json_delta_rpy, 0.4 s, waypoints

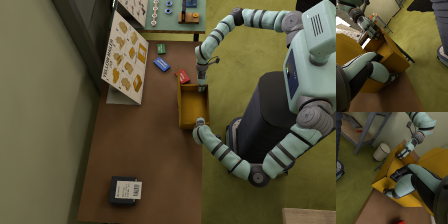R 470 -78 869, 0 0 -100, 11 99 0, 21, tips 13 22 104, 18 56 105, 4 56 105. L 476 142 840, 1 -3 -100, -10 99 -3, 4, tips 14 -34 103, 18 -50 104, 4 -51 104. Base. Camera 564 685 2183, 6 -42 -90, -100 -4 -4

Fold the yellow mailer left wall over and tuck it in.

{"right": {"position": {"x": 0.0, "y": 0.1, "z": -0.1}, "grip": 0.11, "thumb": {"thumb_x": 0.0, "thumb_y": 5.6, "thumb_z": 0.0}, "index": {"index_x": 0.0, "index_y": -8.0, "index_z": 0.0}, "middle": {"middle_x": 0.0, "middle_y": -6.5, "middle_z": 0.0}}, "left": {"position": {"x": -0.1, "y": 0.1, "z": -3.9}, "rotation": {"roll": 2.0, "pitch": 0.0, "yaw": 0.0}, "grip": 0.00, "thumb": {"thumb_x": 2.0, "thumb_y": -20.6, "thumb_z": -9.9}, "index": {"index_x": -1.7, "index_y": 15.8, "index_z": -7.5}, "middle": {"middle_x": 0.3, "middle_y": 7.9, "middle_z": -3.3}}, "base": {"forward": 0.0, "left": 0.1, "turn_left": 0.0}}
